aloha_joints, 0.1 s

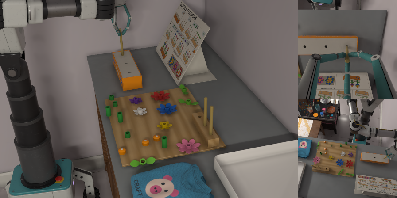R joints 82 -15 -86 80 79 -95 29, 460 294 983, 1 1 -100, 41 91 2, 7, tips 0 -10 198, 8 5 199, -9 5 199. Torso joints 410. Base. Camera 401 -1555 1709, 8 85 -52, 99 -13 -5
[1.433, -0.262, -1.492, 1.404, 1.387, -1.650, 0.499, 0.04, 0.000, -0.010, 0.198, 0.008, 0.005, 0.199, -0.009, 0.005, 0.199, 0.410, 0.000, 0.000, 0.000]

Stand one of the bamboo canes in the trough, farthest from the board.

[1.399, -0.261, -1.523, 1.396, 1.359, -1.621, 0.494, 0.00, 0.000, -0.002, 0.195, -0.005, -0.002, 0.194, 0.004, -0.002, 0.193, 0.410, 0.000, 0.000, 0.000]
